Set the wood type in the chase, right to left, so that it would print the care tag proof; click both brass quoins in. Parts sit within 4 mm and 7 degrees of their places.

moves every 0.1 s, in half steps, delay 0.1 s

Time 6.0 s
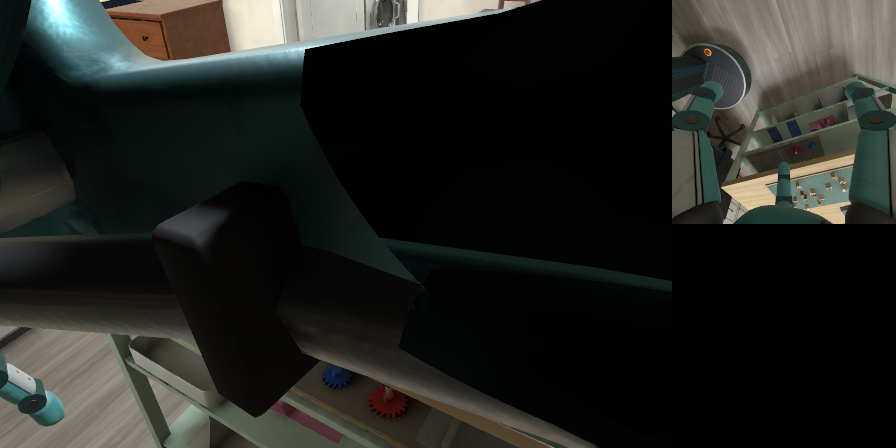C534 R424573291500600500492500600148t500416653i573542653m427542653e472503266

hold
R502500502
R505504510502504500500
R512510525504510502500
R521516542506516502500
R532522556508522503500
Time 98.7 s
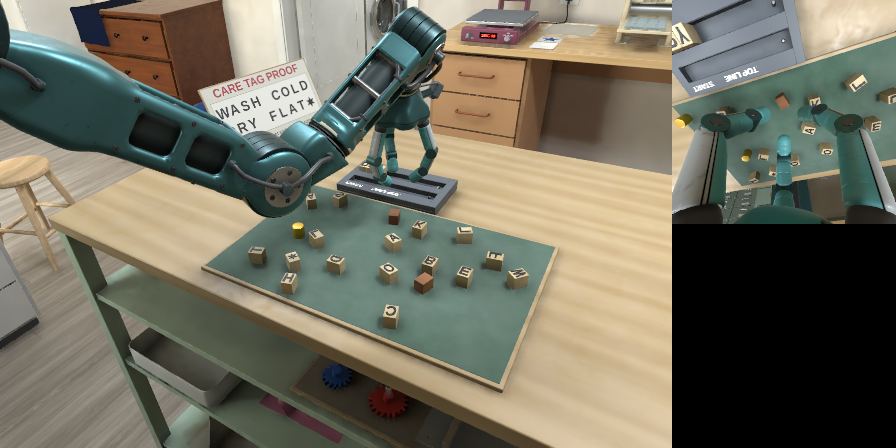C534 R520597432500600500521500402038t500473652i524514652m477513652e474570384

R500494500
hold
hold
hold
R500506500
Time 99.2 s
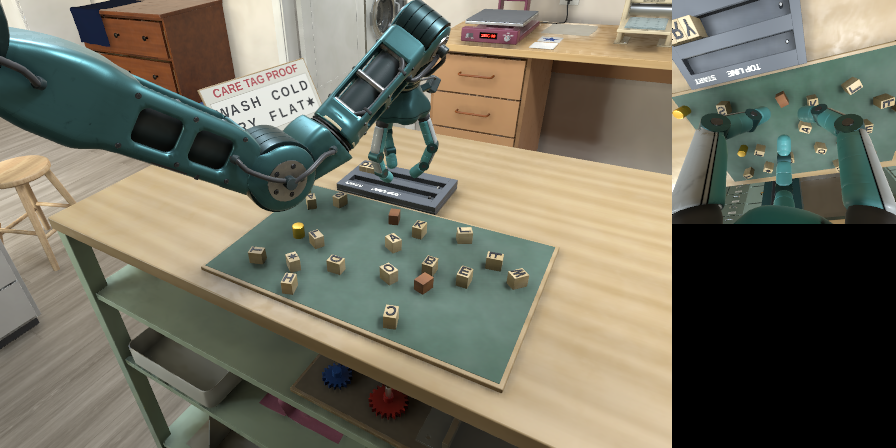C534 R520596432500600500525500403038t500473652i524514652m477513652e475568384

R500518500e500516500
R500534500e500534500
R500546500e500544500
R500552500e499546498
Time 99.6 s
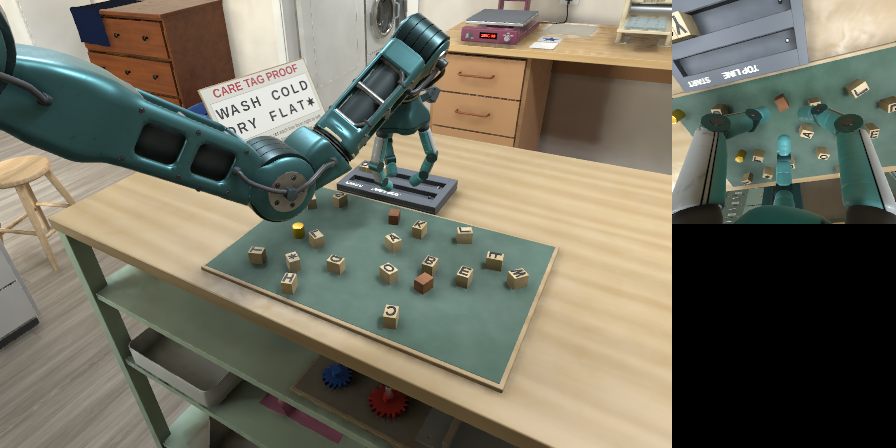C534 R520601432500600500525500403038t500473652i524514652m477513652e475572384

R500548500e499544498
R500538500e500540500
R500526500e504534502
hold
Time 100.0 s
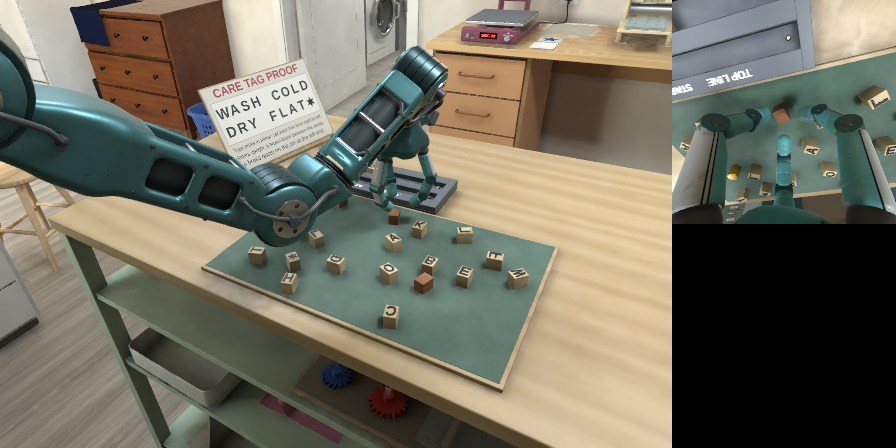C534 R520611432500600500525500403038t500473652i524514652m477513652e474582384

hold
hold
hold
hold
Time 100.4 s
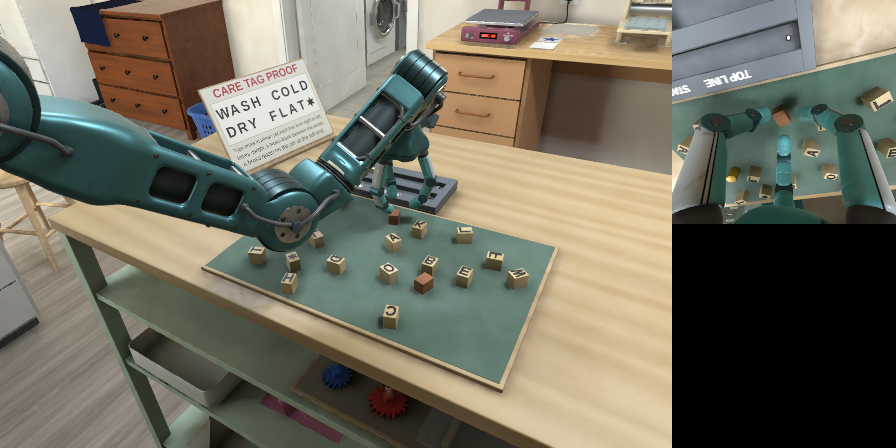C534 R521611432500600500525500403038t500473652i524514652m477513652e475584384

R498510497501504502500
R496518493501508502500
R498522494
R501522497
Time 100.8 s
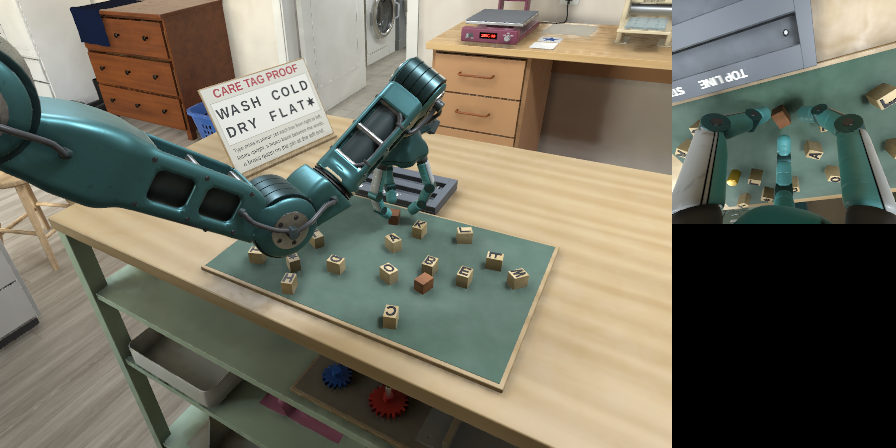C534 R520614431499600500522500402038t500473652i524514652m477513652e474585383

R500518500
R500512500t500502500i498499500m502499500
R500506500t500507500i493496500m506496500
Rt500504500i497499500m502499500
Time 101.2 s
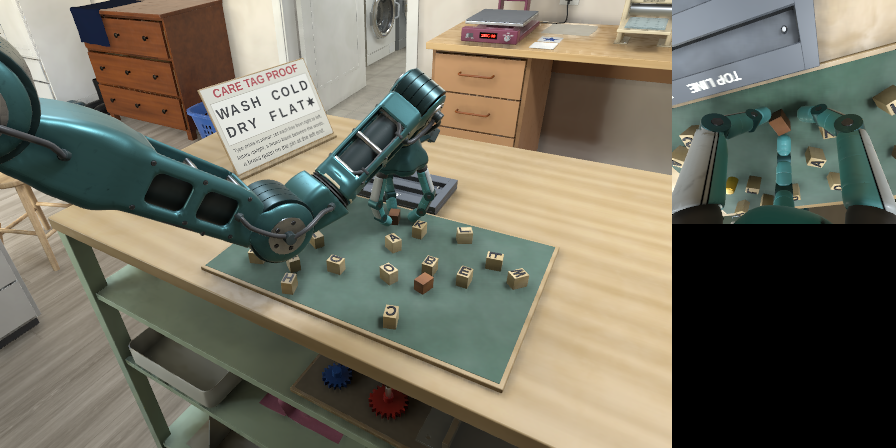C534 R520617431499600500522500402035t500474652i523513652m478513652e473587383

Rt500503499i494497498m505497498
Rt500503499i495497498m506497498
Ri495497498
Rt500504499m504498499
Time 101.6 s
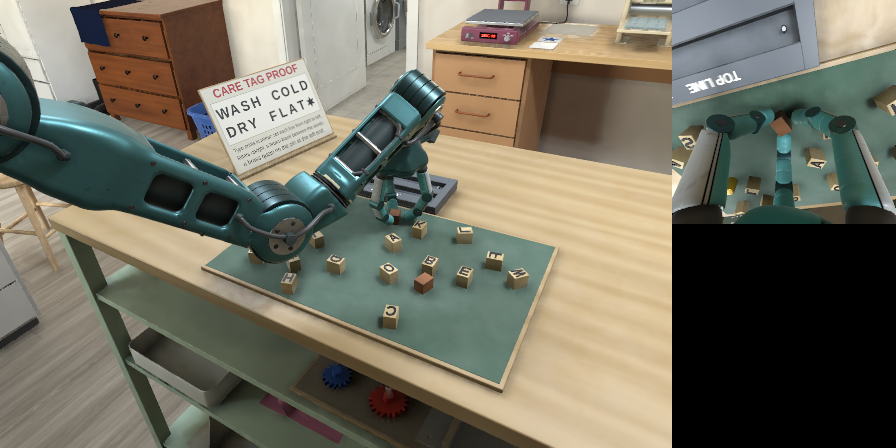C534 R520617431499600500522500402025t500478652i516509651m482510651e473587383

R500490500
R500480500
R500468500
R499464503
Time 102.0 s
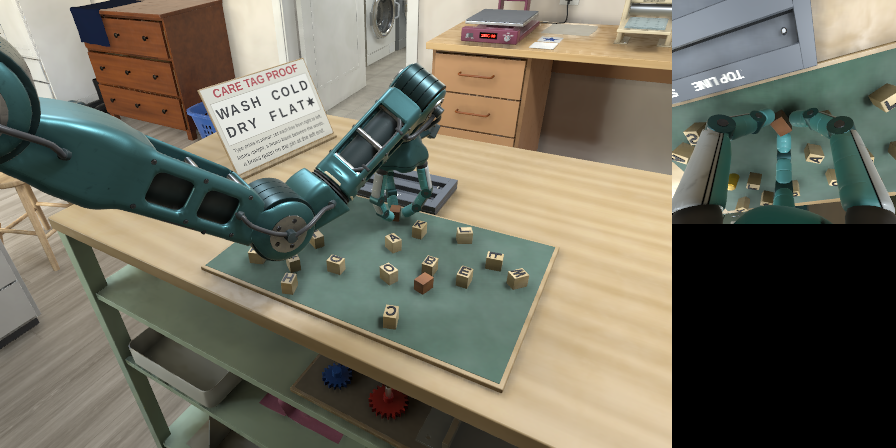C534 R520615431499600500522500402023t500478652i514508650m482510652e473586383

R502470518498502501500
R505478542499506503500
R510484579499514503500
R514488610499522503500
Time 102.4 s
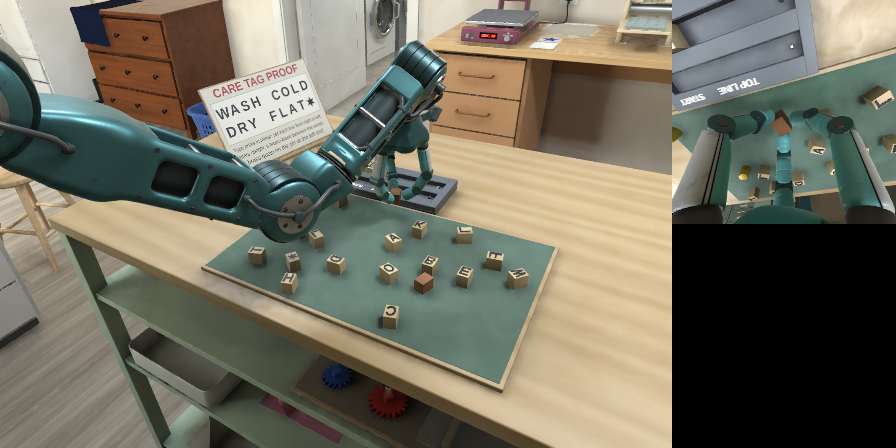C534 R521609438498600500518500402023t500478652i514508650m482510652e476581386

R508498623498524501500
R501506616499522498500
R496508590502518496500
R496506564504514495500
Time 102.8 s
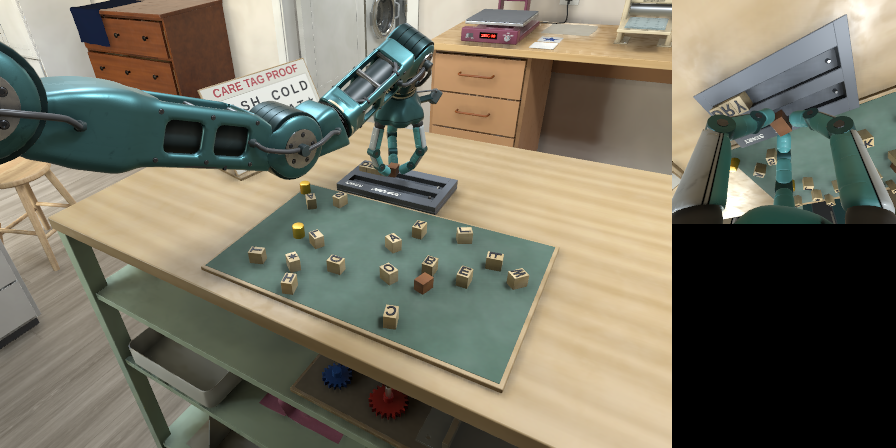C534 R522609462497600498502499400023t500478652i514508650m482510652e477566401

R502506539501510494500
R502506522502506496500
R502506511
R500506504
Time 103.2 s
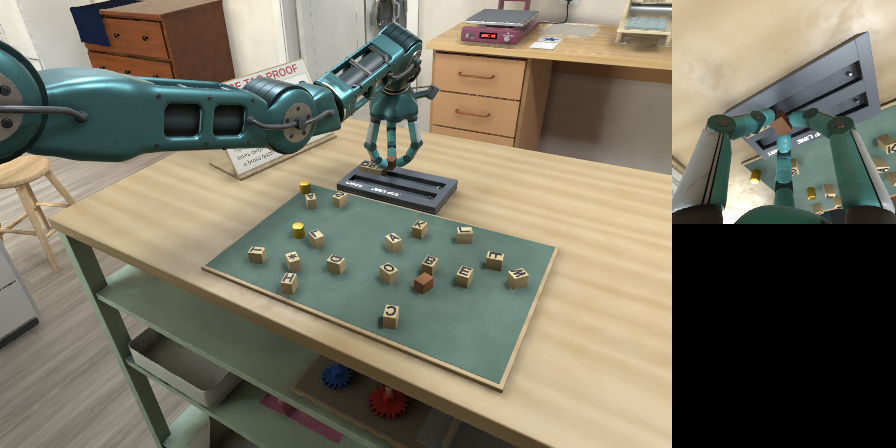C534 R522610470499600500495500400023t500478652i514508650m482510652e476559406

hold
hold
Rm504497499
Rm504497499
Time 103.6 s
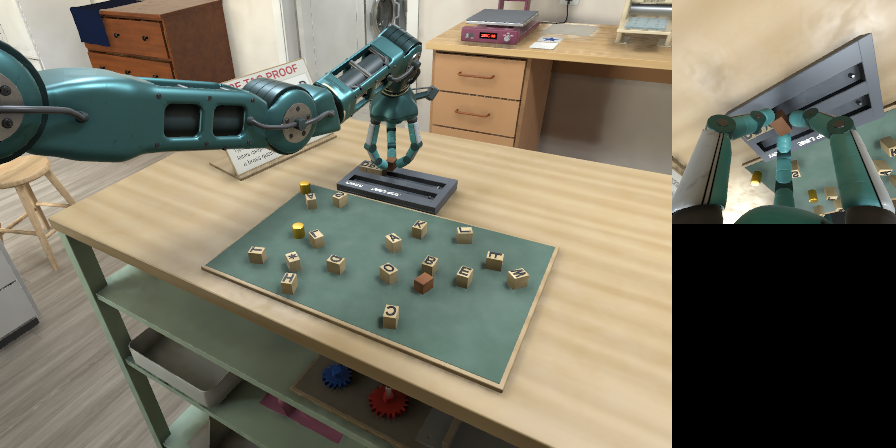C534 R522610470499600500496500400023t500478652i514508650m482511652e475560406

Rm504496498
Rm504496498
Rm504496498
R500502500499506498500m503496498
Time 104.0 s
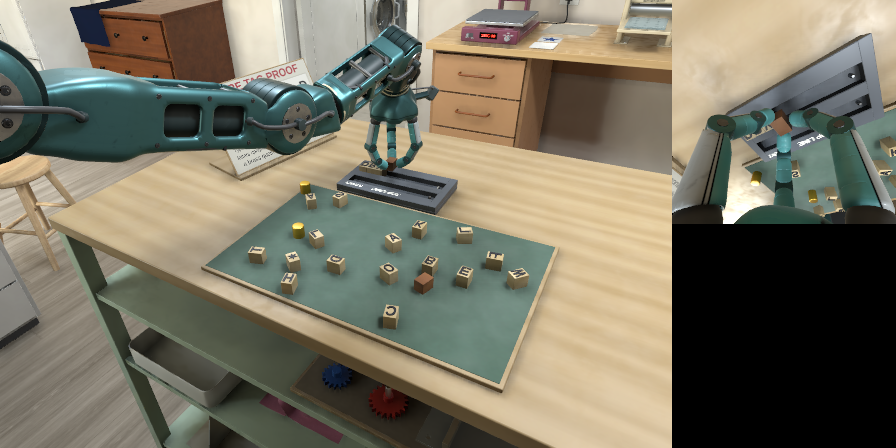C534 R522610470499600500496500400023t500478652i514508650m482510652e475560406

R500506500499510498500m503496498
R498510501m503496498
R500510500m503496498
R500510500m503496498
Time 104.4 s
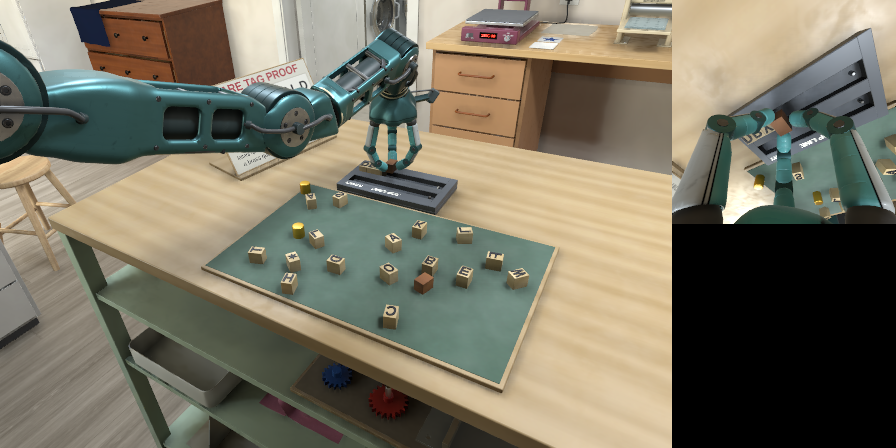C534 R522612470500600500491500400023t500478652i514508650m482510652e475561406

R500510500m503496498
R500512500m503496499
R500512500m503496499
R500508500m503496499
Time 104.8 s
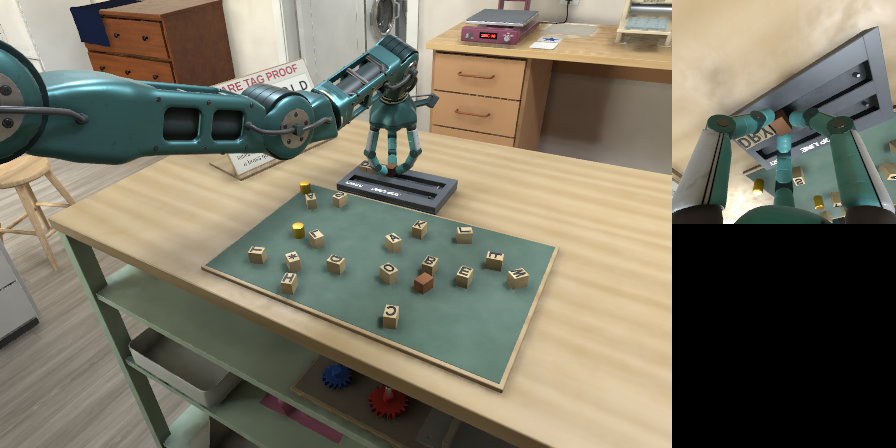C534 R522614470500600500491500400023t500478652i514508650m482511652e474561406

R500506500m503496498
R497504502m503496498
R492502505m503496498
Rm503496498
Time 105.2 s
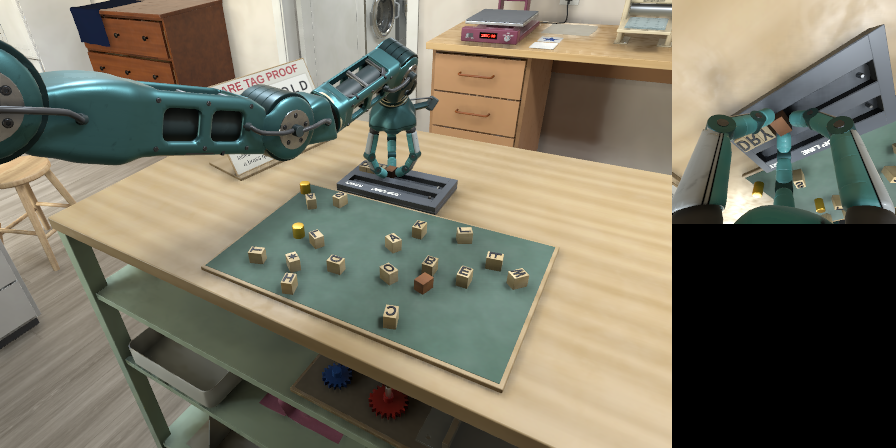C534 R522615470500600500491500400023t500478652i514508650m482510652e474562406

R497500502m503496498
Rm503496498
Rm503496498
Rm502496499
Rt500501500m501498500
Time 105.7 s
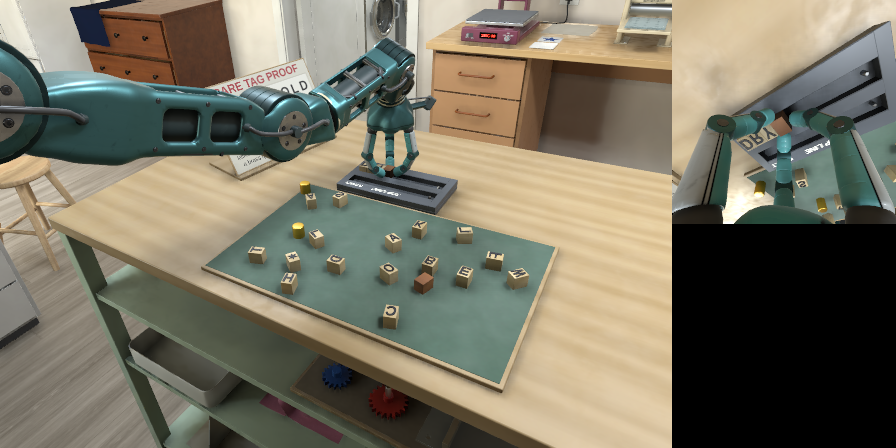C534 R521615471500600500491500400023t500478652i514508650m482510652e474562406

Rt500499500m499500500
Ri501501500
Rt500498500i502501500m498501500
Rt500498500i503502500m498501500
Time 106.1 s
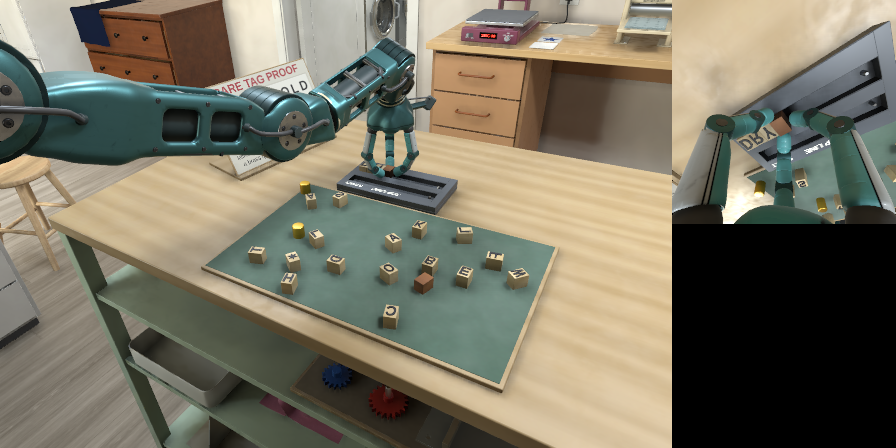C534 R521615471500600500491500400025t500477652i515508650m481511652e474562406

Rt500496500i503502500m497502500
hold
hold
hold
hold
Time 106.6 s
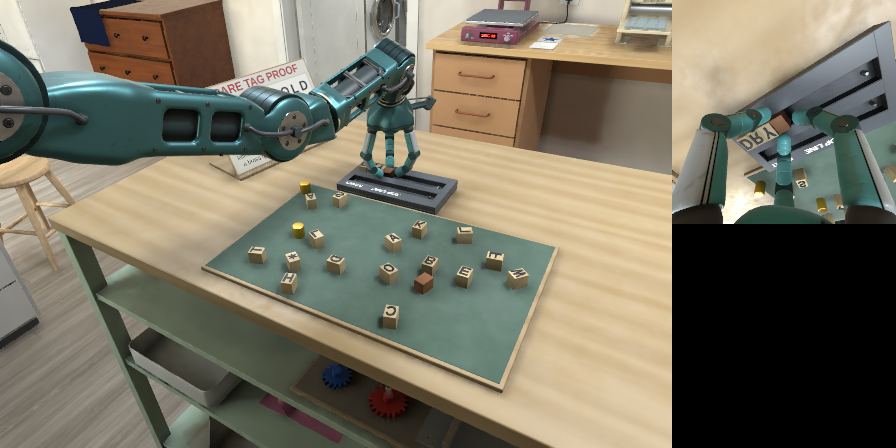C534 R521615471500600500491500400032t500473652i518510650m478513652e474562406

R500496500
R500490500
R500480500t500501500i503502501
R501472497i503502502
R504474488498504501500m501500500
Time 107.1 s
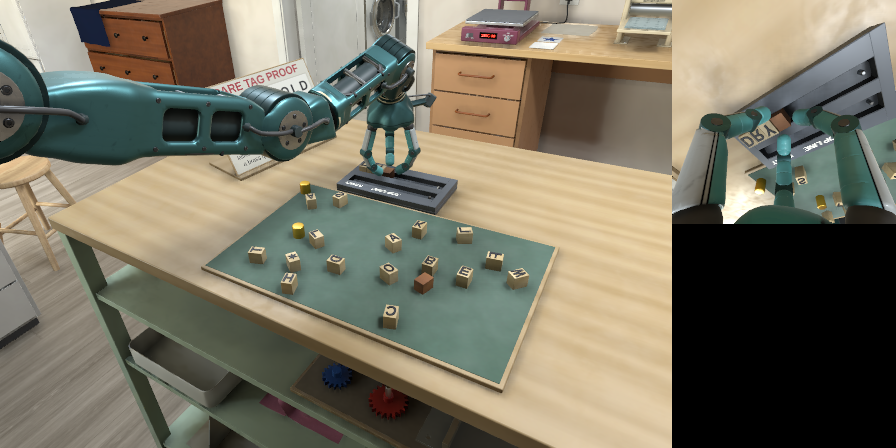C534 R521613471500600500491500400033t500473652i519511650m478513652e474562406

R512484471498506504500t500503499i497498499m505497498
R530492443498514504500t500502501i500500501m502499501
R546494416496524505500t500502499i497499499m502499499
R555496393495530503500t500499501i501501501m499501501
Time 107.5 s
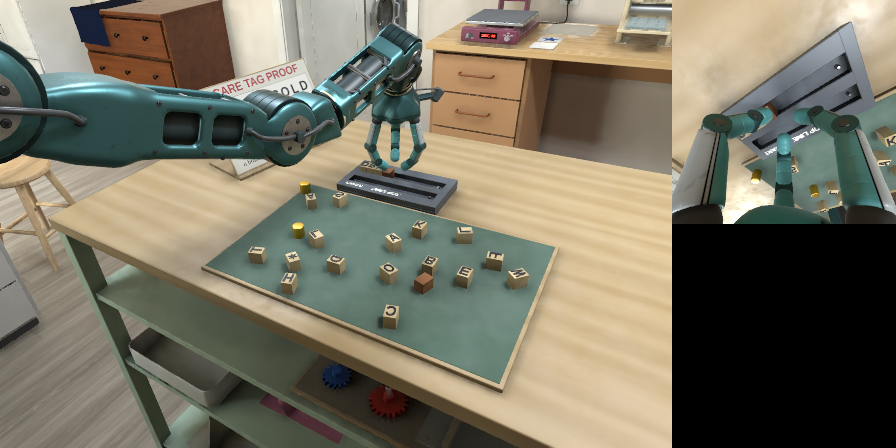C534 R524609464498600499486499401029t500476652i519511651m480511651e476564403

R557496385495534503500t500500501
R554500380495538503500t500500501
R553500378497540502500
R551502377499542498500
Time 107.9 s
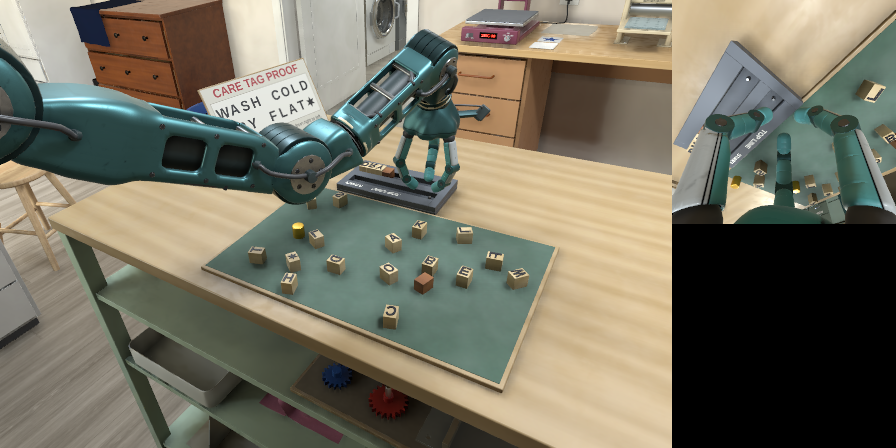C534 R536609440495600497461495408031t500476653i520512652m480512652e480572391

R550502378500542496500
R544504376500542496500
R539504382500542496500
R531506404501534494500
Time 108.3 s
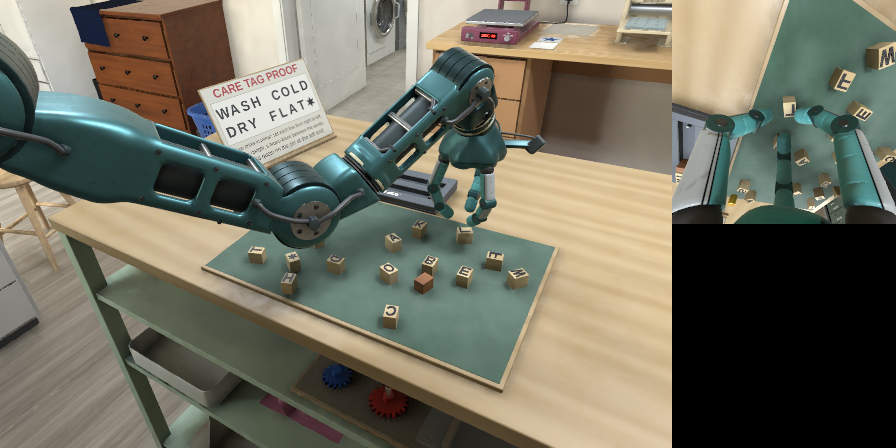C534 R547609413497600499434497425031t500476653i520512652m480512652e482579377

R524504430501526494500
R518504458500516496500
R512504478499510498500
R506506491
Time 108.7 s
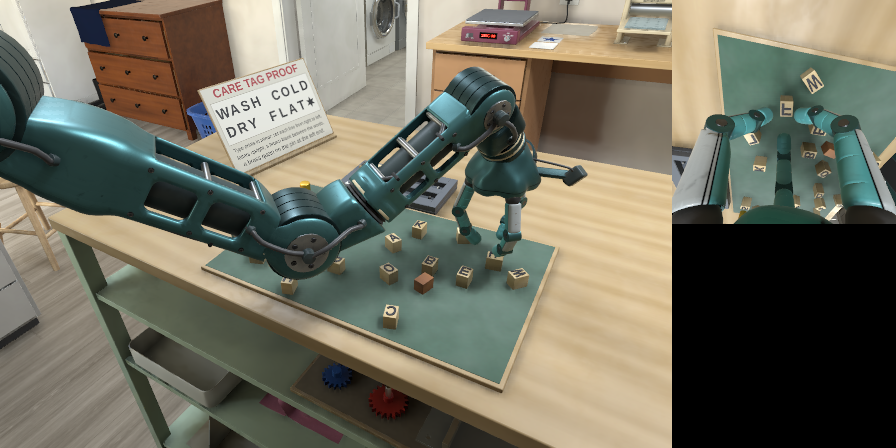C534 R552610397500600500420500440031t500476653i520512652m479512652e482583369

hold
R500502500
hold
hold
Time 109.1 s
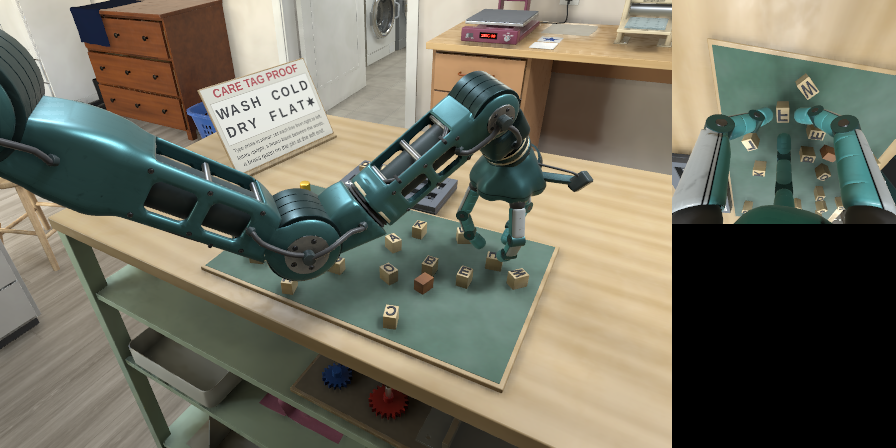C534 R553611395500600500419500442031t500476653i520512652m479512652e483583368

hold
R499508503
R498518504
R498522504
R500522500
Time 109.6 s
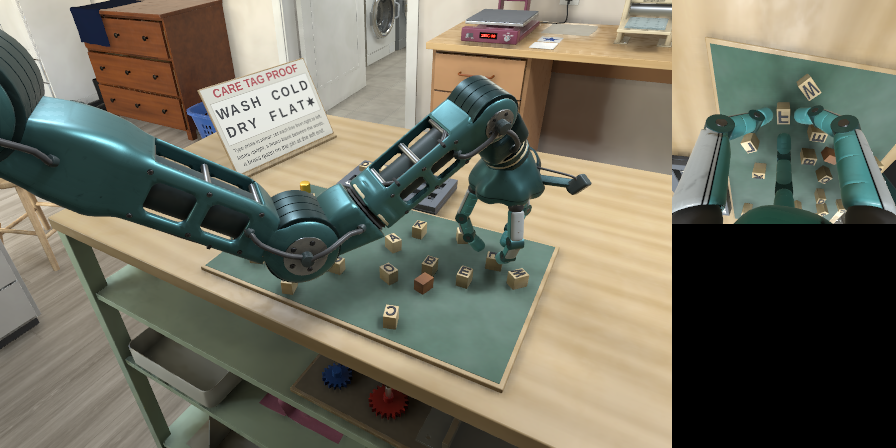C534 R553613396500600500419500441031t500476653i520512652m479512652e482584368

R500516500
R500512500t500504499i498499500m502499500
Rt500506499i496498500m504498500
R500502500t500505500
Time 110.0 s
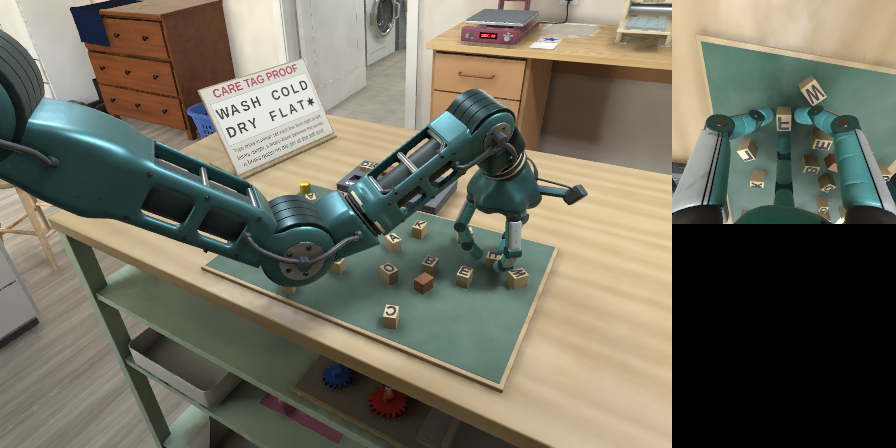C534 R553616396500600500419500441030t500477653i520511652m480512652e481585368

Rt500504500i496498500m504498500
Rt500504500i496498500m504498500
Rt500499500i501500500m504498500
Rt500503499i496498498m503498498
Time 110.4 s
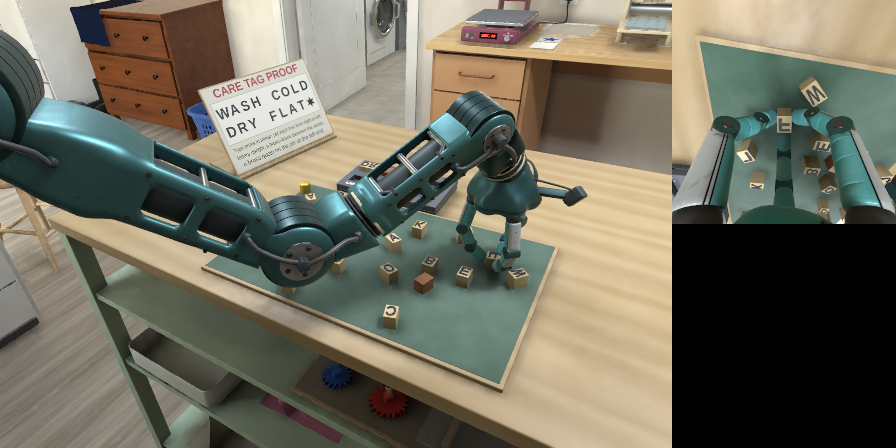C534 R553617396500600500419500441020t500482653i516509653m484509652e481585368

Rt500504498i495497497
Ri495497498
R500490500
R500480500m501499500
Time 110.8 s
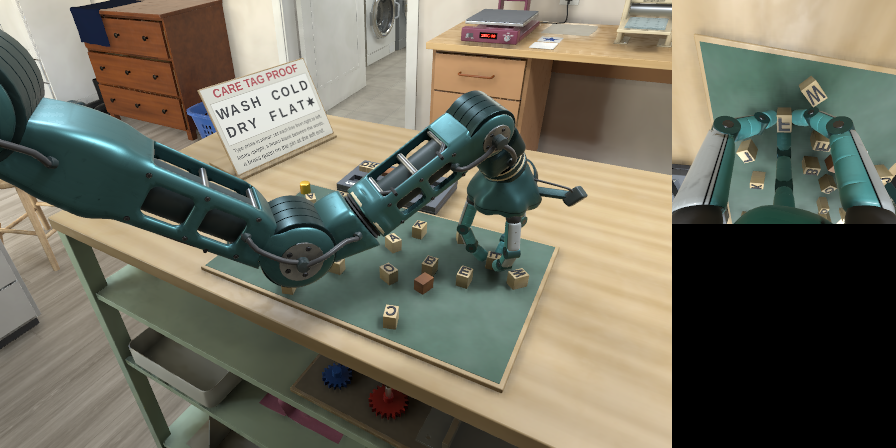C534 R553617396500600500419500441018t500483652i516509652m486508651e481585368

R500468500
R498464501i496497498
R489470512500492500500
R473482529499478503500
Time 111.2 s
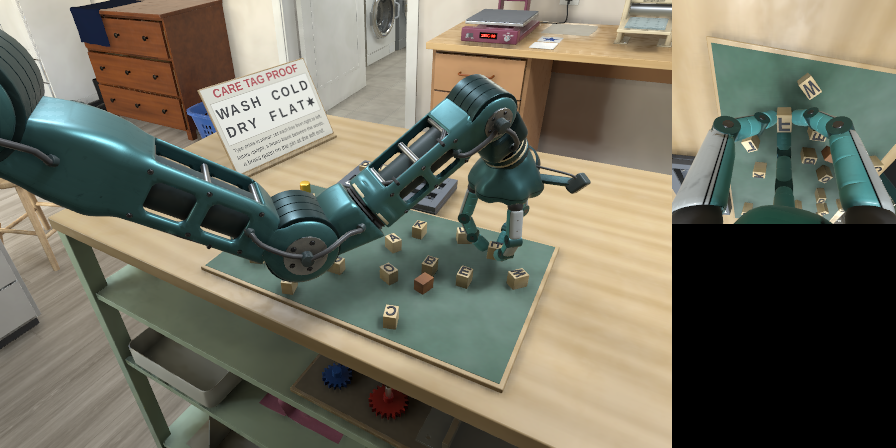C534 R553611396500600500419500441018t500483652i516509652m486508652e482583369

R451488557498454504500
R431488582498434504500
R416494595498422504500
R407500596499416503500
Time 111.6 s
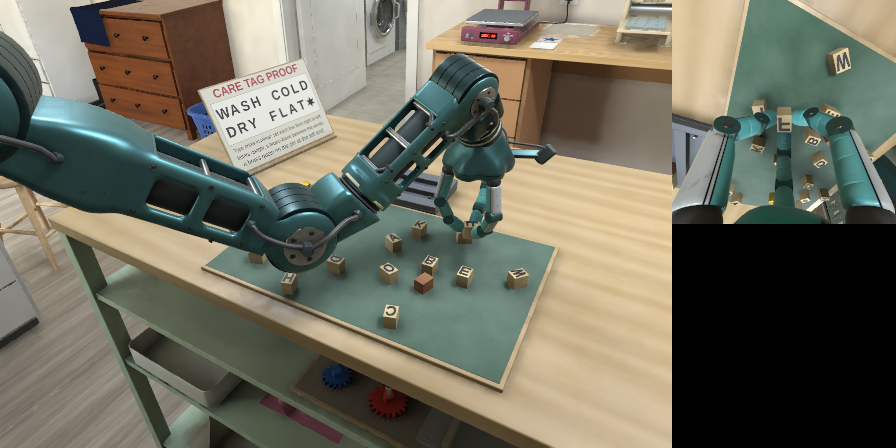C534 R543607407499600499441498419018t500483652i516509652m486508652e481583374

R402506592501414502500t500504499i495496498m502499499
R408508583503420501500t500505498i495496497m503498498
R426508566504434500500i495496497
R446508549506452501500i495496497m502498499
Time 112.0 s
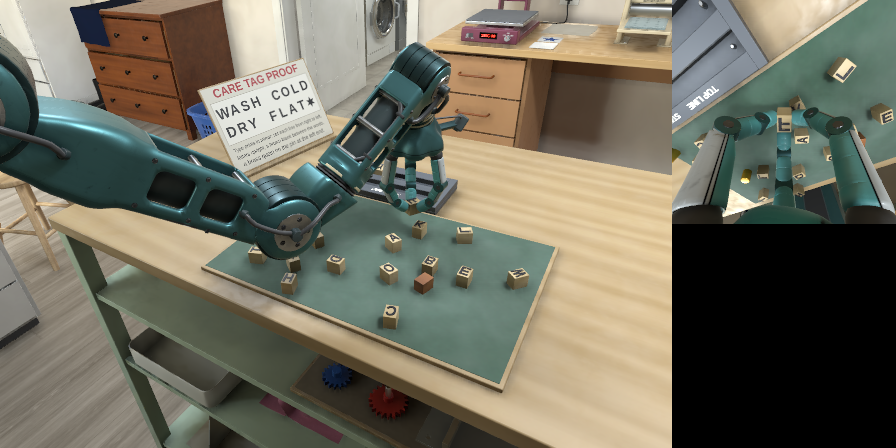C534 R523608427500600498499498400018t500483652i516509652m486508651e475585382

R467506531504470502500i495496497
R483508518501486502500t500503498i496496498m501500500
R493516507t500503499i497497499
R498526501501498502500i496496499
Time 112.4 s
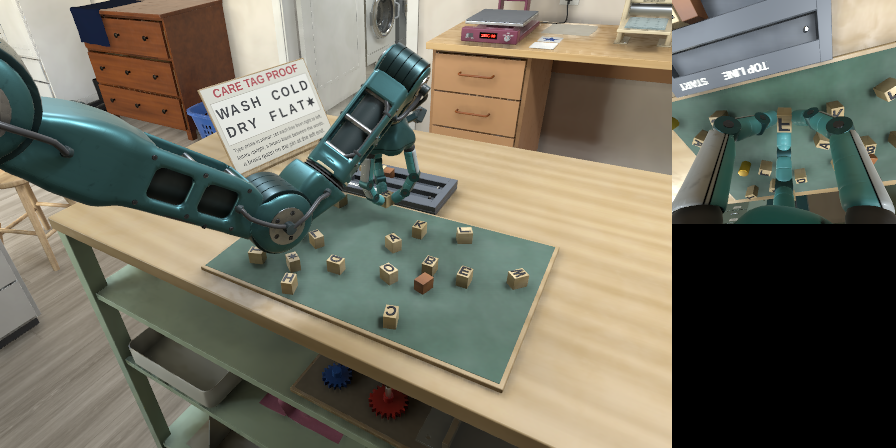C534 R515610435500600500524500403018t500483652i516509652m486508652e472585386

R500528500i496496498
R502526499i496496498
R500518500t500504498i496496498
R500512500i496496498
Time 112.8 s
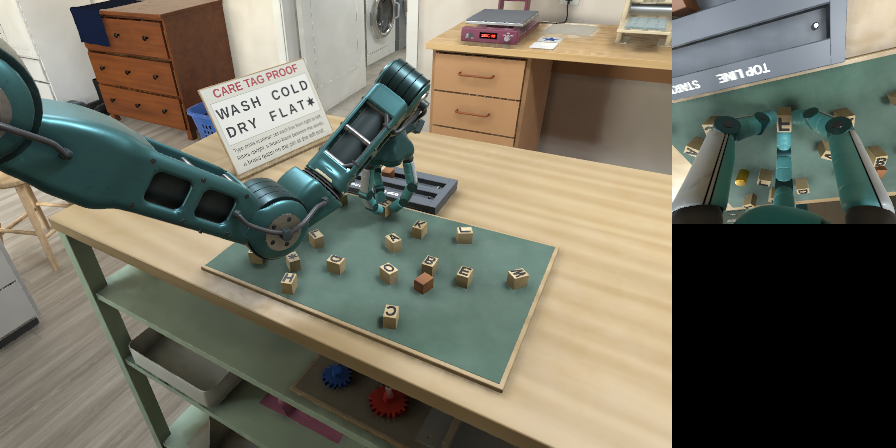C534 R515615435499600500525500403018t500483652i516509652m486508652e471587385

Ri496496498m501499500
Ri496496498
Ri496496498m501499500
Ri496496498
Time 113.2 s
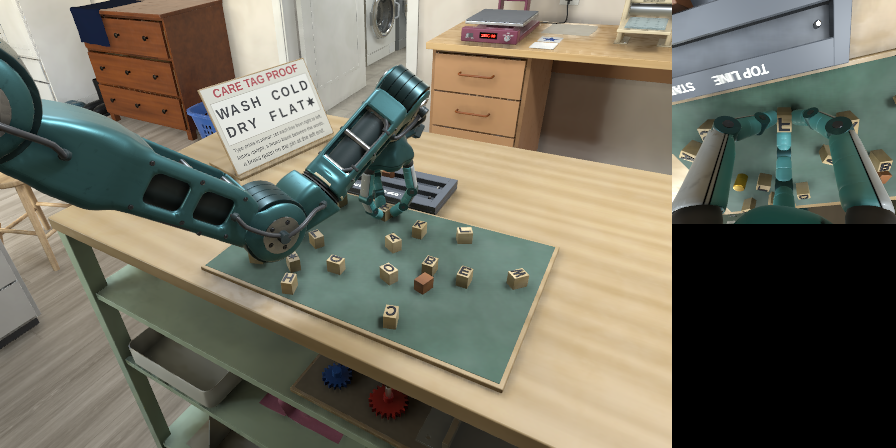C534 R515617435500600500525500403018t500483652i516509652m486508652e470588385

Rt500503499i497497498
Rt500501500i499499500m500500499
Rt500499500i501500500m499500500
Rt500499500i501501500m499501500
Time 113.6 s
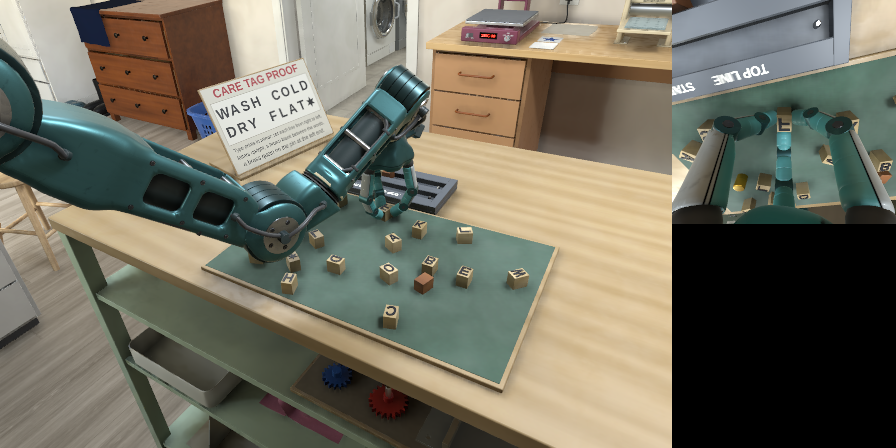C534 R515617435500600500525500403018t500482652i516509652m486508652e470588385

Rt500498500i502501500m498501501
Rt500498500i502501500m497502500
Rt500496500i503502500m496502500
Rm496502500
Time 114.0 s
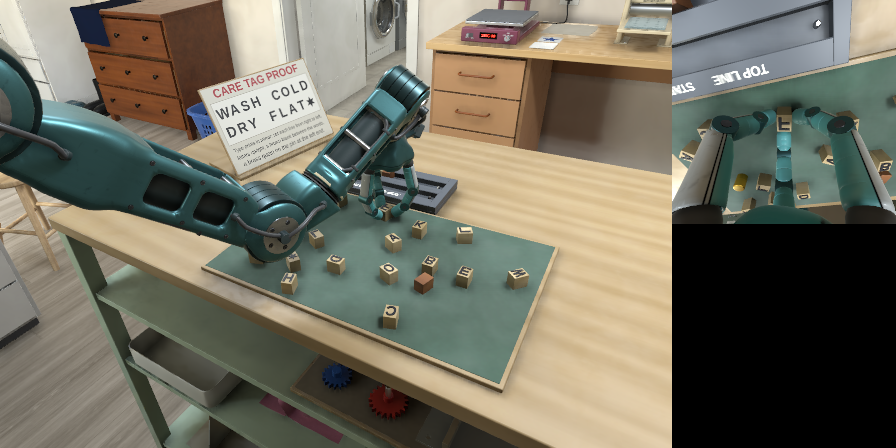C534 R515617435500600500525500403023t500480653i518510653m484509652e470588385

hold
Rt500499500
Rt500499500
R500494500
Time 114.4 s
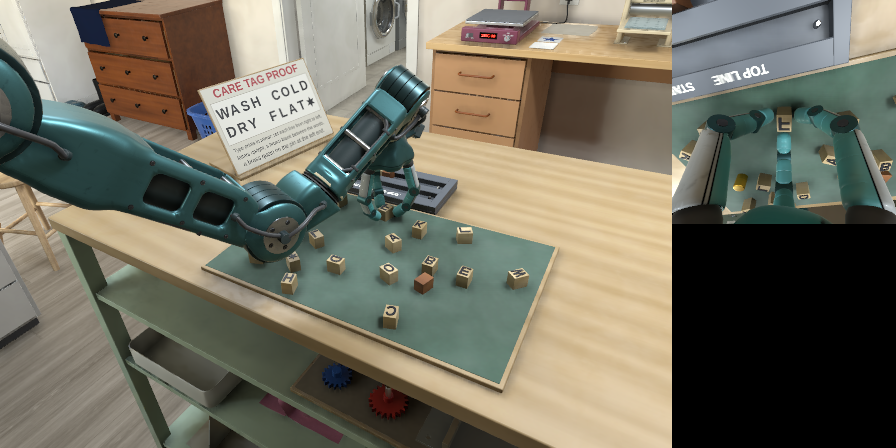C534 R515617435500600500525500403030t500477653i520512653m480512652e470588385

R500488500
R500478500
R500472500499502498500t500498500i502501500m497501500
R501476502499510498500t500496500i504502500m496502500
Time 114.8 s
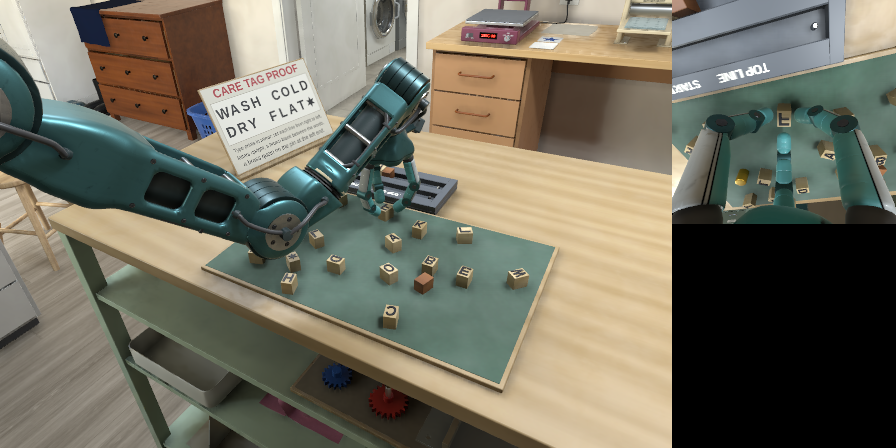C534 R515613435500600500525500403030t500476653i520512653m480512652e471587385

R504482502499522498500t500497500i503502500
R504488500499542498500
R503492498500558500500
R502498496500556500500
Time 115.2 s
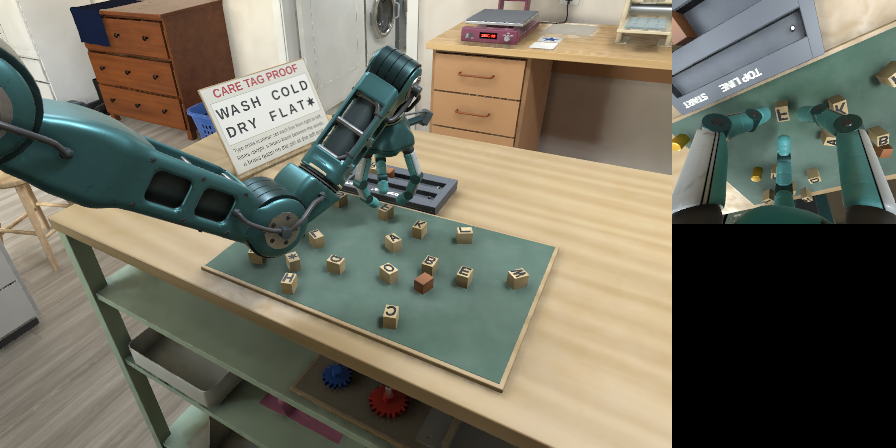C534 R516610435501600499502499400038t500473653i523514653m476514652e470587386

R501502497500542500500
R499504498502526499500
R500504500502514499500
R502504499
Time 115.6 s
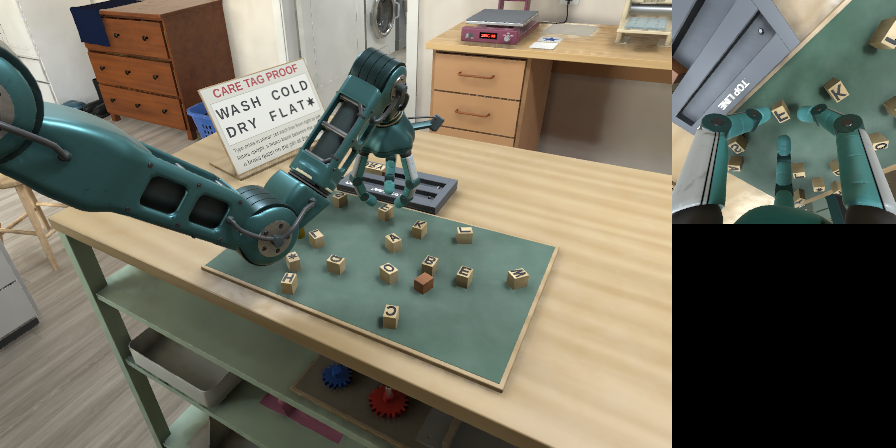C534 R516610435501600500474500403038t500473653i523514653m476514652e467590385

R500502500
R500502500
hold
hold
hold
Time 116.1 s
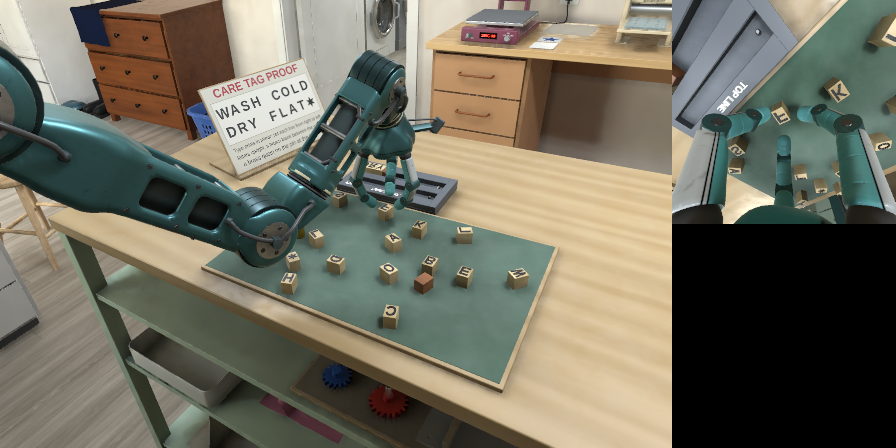C534 R516611435501600500473500404038t500473653i523514653m476514652e467590385

R503510501
R504518500500498500500
R502522499
R500522500
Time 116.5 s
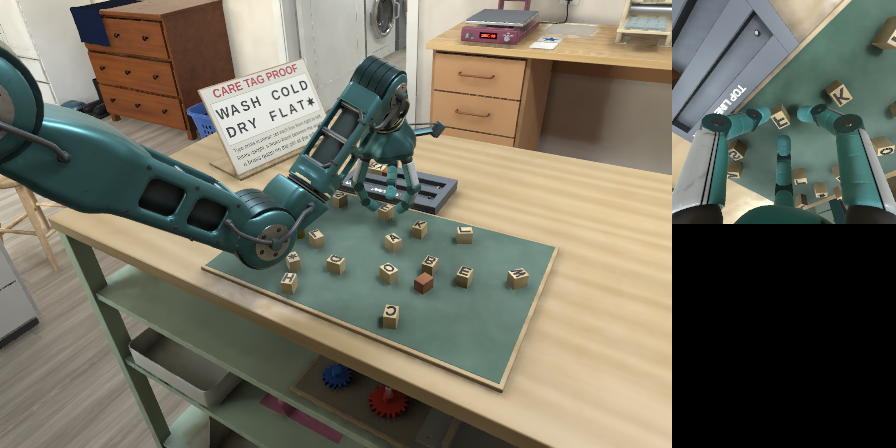C534 R517613435501600500474500403038t500473653i523514653m476514652e467591385

R500518500
R500512500t500503500i497498500m502499500
R500506500t500509500i492496500m507496500
Rt500502499i498499499m502499499
